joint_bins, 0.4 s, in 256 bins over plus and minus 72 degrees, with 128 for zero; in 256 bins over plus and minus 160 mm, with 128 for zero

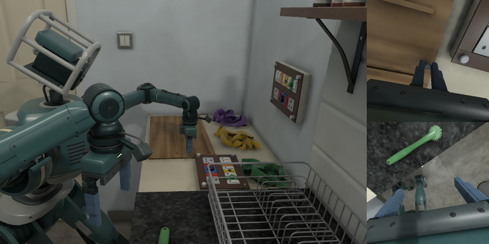R joints 130 61 -97 105 -64 111 -133, 382 -298 249, 0 0 -100, 0 -100 0, 110. L joints 72 84 -69 118 90 -95 54, 359 392 40, -1 1 -100, 36 -93 -1, 15. Torso joints 260. Base. Camera 659 -743 617, -26 90 -36, 96 29 2

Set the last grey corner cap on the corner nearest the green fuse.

128 128 128 128 128 128 128 255 143 100 129 111 129 111 137 0 128 128 128 128
